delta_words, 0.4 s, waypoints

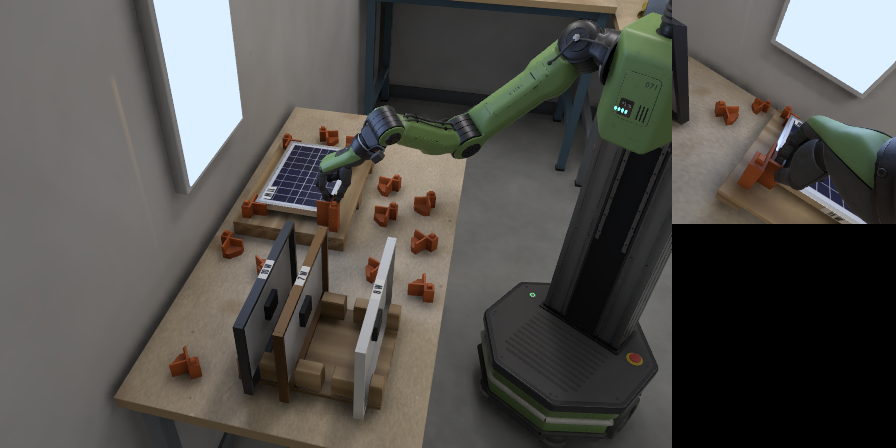R -9 862 1137, -5 99 -9, -98 -3 22, 2, tips 15 40 125, 24 57 125, 6 56 125, -10 43 56. Base. Camera 972, 0 64 77, 100 0 0

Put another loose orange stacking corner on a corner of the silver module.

R up 4 cw 1 open 7t500496500i500504500m500504500r500500500 B501500500
